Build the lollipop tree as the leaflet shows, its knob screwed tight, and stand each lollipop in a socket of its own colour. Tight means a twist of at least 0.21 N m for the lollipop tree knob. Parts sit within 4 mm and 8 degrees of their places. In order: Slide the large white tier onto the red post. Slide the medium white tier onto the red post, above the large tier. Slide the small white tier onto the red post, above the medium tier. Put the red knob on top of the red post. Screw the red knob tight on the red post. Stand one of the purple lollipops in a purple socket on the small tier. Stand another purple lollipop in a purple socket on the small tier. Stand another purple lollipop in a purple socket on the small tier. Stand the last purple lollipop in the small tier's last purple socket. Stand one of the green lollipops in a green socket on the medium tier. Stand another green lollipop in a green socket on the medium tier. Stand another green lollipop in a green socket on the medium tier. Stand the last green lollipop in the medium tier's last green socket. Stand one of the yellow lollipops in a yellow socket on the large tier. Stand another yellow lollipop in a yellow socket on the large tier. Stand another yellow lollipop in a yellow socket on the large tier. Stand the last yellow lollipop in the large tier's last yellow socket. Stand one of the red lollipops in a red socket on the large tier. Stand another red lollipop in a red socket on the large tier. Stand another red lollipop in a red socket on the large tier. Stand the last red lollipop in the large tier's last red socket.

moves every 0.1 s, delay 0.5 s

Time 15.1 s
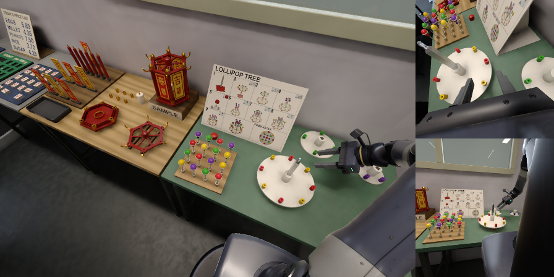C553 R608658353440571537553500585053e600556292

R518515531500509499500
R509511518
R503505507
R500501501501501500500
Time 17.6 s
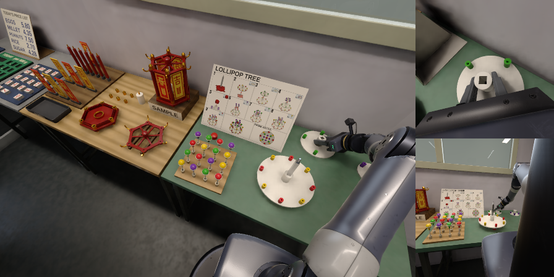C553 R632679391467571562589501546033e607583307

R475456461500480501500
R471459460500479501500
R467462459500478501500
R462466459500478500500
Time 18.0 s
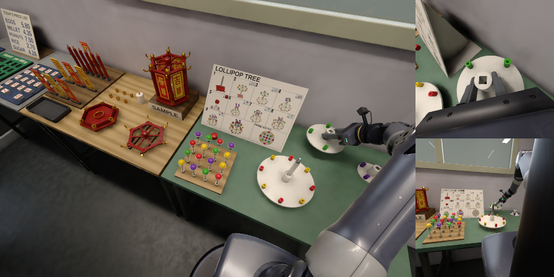C553 R629659383459571557581500558033e604568301

R459470460500479500500
R454475462500480501500
R451481466500482501500
R447490470500484501500
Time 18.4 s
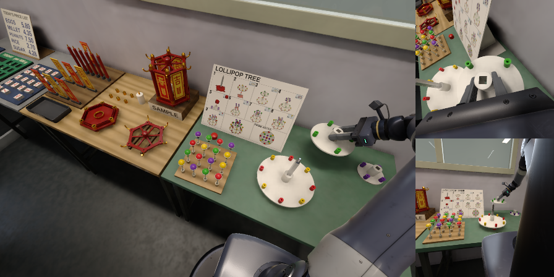C553 R619640367445571544562500578033e599554292

R446498475500487500500
R457507483500492500500
R471512490500496501500
R486509496500498501500
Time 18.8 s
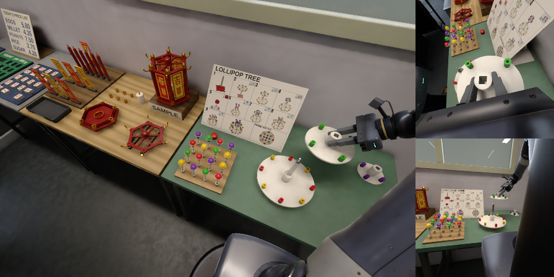C553 R601628351434571525536500593033e588542285

R496503498
hold
hold
R500504500
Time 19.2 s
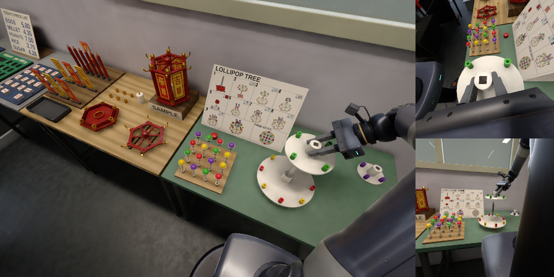C553 R580627340431571513518500598033e578535280

R501510500500501500500
R501516499
R500519499
R500523499
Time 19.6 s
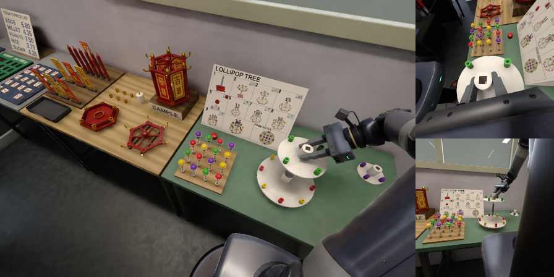C553 R577629339430571512516500599033e577535281

R500527499
R500532499
R500536499
R500536499
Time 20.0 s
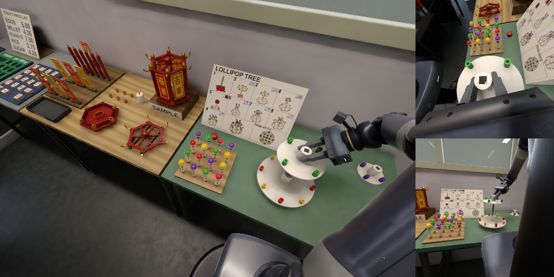C553 R577634339430571512517500598033e578536283

R500531499
R500522499
R500513499
R500505499
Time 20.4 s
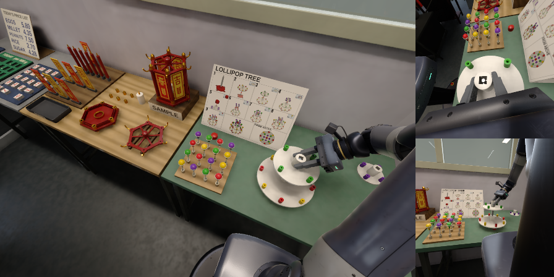C553 R577646339430571512517500599033e583541288

hold
hold
R500501499500500500521
hold
